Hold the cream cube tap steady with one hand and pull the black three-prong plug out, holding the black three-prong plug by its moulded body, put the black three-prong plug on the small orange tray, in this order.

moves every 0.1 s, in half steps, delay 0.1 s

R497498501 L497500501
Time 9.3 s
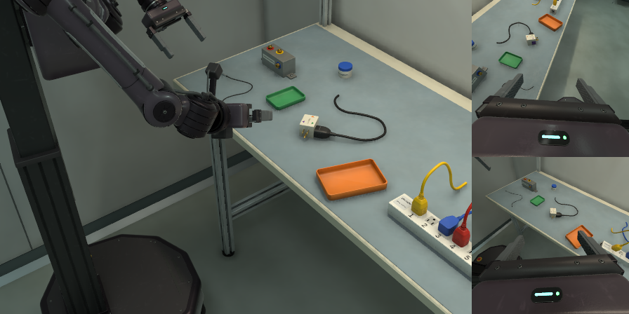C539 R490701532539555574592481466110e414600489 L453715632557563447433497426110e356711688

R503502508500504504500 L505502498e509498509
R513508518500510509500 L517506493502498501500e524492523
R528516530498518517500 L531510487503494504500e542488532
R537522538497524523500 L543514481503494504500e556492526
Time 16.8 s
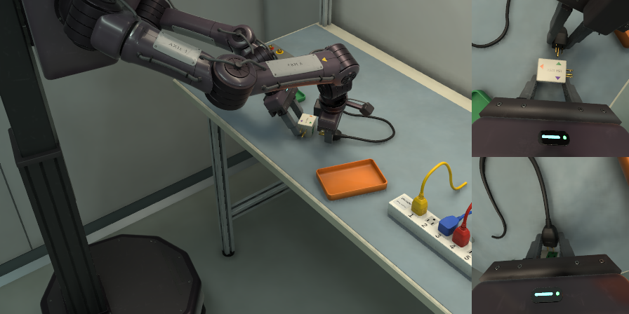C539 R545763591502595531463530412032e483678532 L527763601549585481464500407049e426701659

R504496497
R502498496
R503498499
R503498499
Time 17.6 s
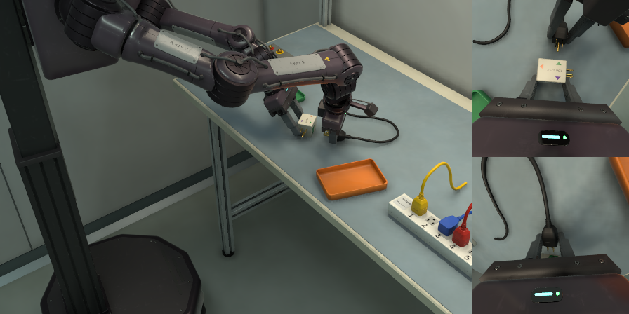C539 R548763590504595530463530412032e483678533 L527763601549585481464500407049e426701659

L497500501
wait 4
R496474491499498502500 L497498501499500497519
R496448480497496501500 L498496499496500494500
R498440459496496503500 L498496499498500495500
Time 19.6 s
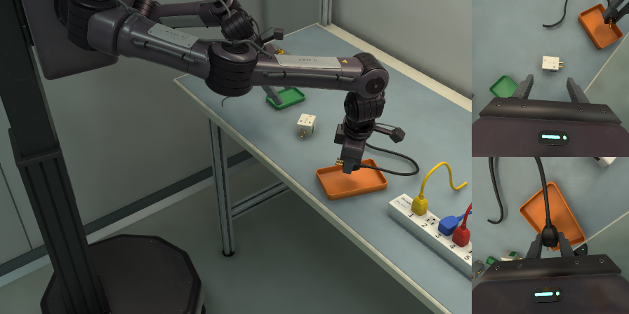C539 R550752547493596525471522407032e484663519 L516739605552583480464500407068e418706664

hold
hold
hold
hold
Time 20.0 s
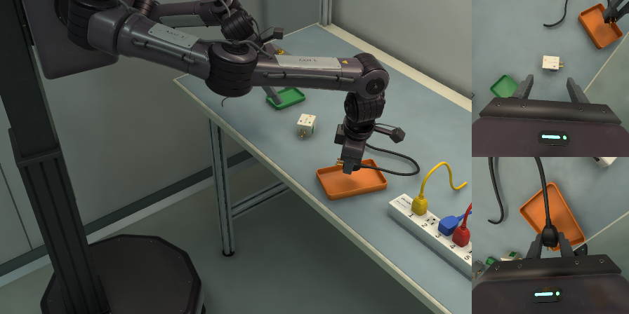C539 R550752547494597525471522407032e484663519 L516739606552583480464500407068e418706665

R497516501
R500534500500498500500
R500540500
R497534501
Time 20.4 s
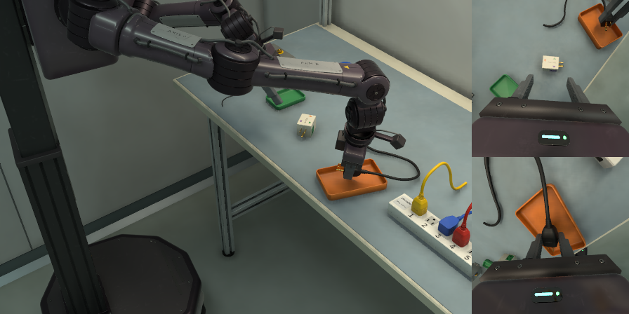C539 R551758546493596525472522407032e486666525 L516739606552583480464500407068e418706665

R494524499
R494514499e504512527
R493506501e504508520
Re504504515
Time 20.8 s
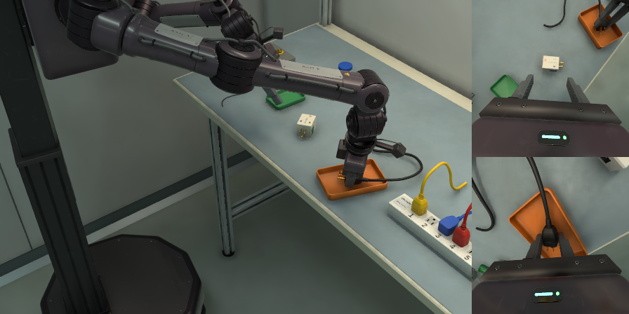C539 R552763546494597525472522407032e486668528 L516739606552583480464500407068e418707664

R490498502
hold
hold
R490498502502500501512 L497498501
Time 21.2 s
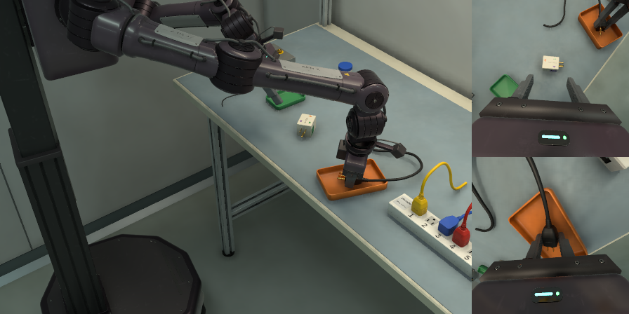C539 R552763546494597525472522407032e486668528 L516739606552583480464500407068e418707664

hold
hold
hold
R491496500
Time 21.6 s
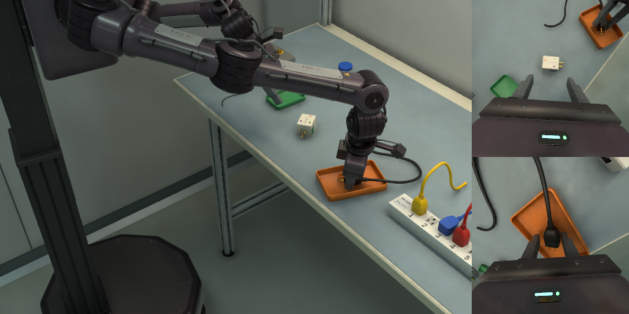C539 R552762546494596526472523407044e486668528 L516739606552583480464500407068e418707664

R491472496
R495444488e500466469
R496414485e501442462
R496400485e499438470
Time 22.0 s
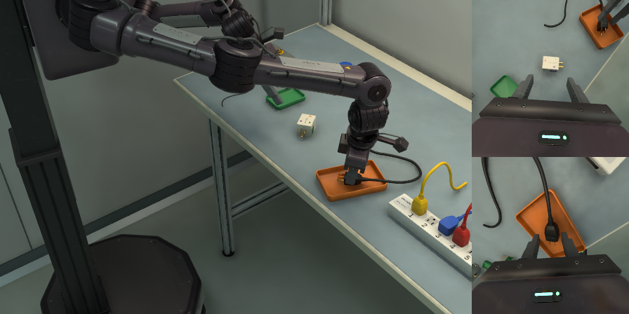C539 R552752544494596526472523407044e485660521 L516739605552583480464500407068e418707664

R495404488e501444480
R495424493499500502500e502452496
R496456496
R496484498
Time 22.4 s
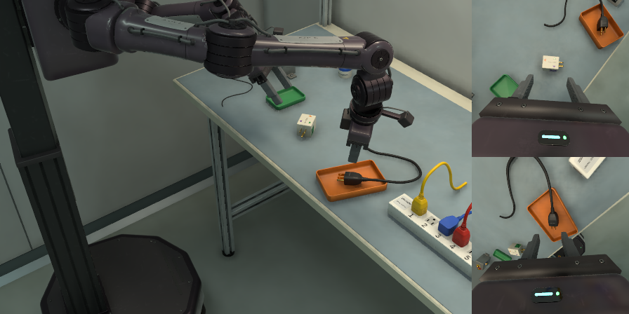C539 R552736542493596526471523407044e484650516 L516739606552583480464500407068e418707664

hold
hold
hold
hold
R494498504
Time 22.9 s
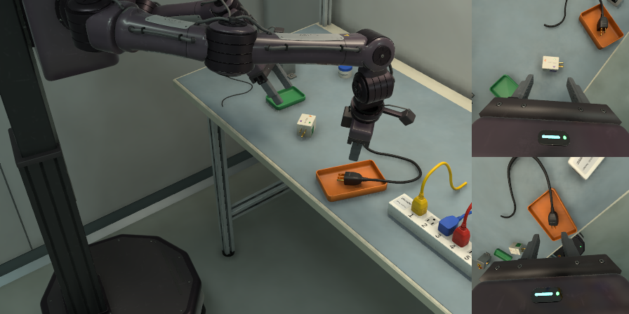C539 R552736541493596526471523407044e485650516 L516739606552583480464500407068e418707664

R494498504
hold
hold
hold
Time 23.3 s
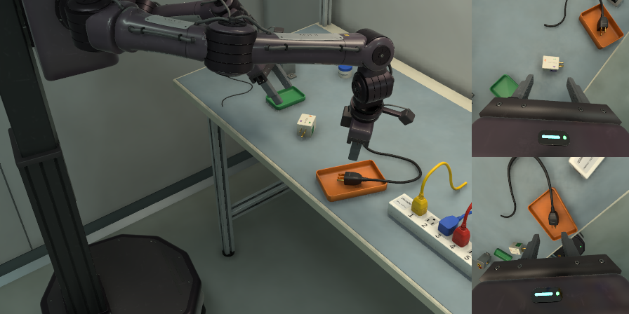C539 R552736542493596526471523407044e484650516 L516739606552583480464500407068e418707664

hold
hold
hold
hold
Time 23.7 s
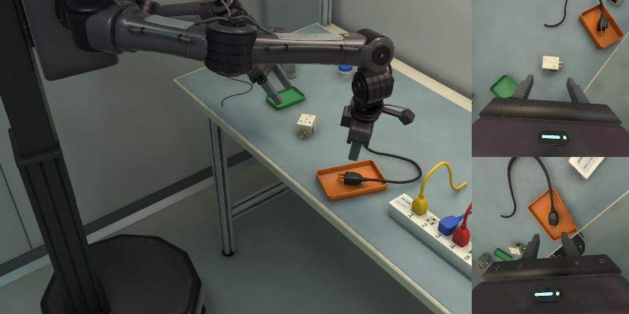C539 R552736542493596526471523407044e485650516 L516739606552583480464500407068e418707664

hold
hold
hold
hold
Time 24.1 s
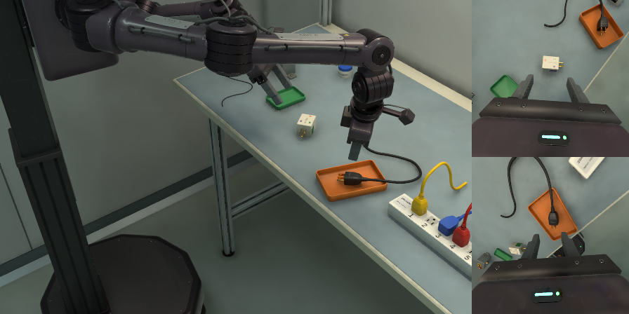C539 R552736542493596526471523407044e485650516 L516739606552583480464500407068e418707664

done
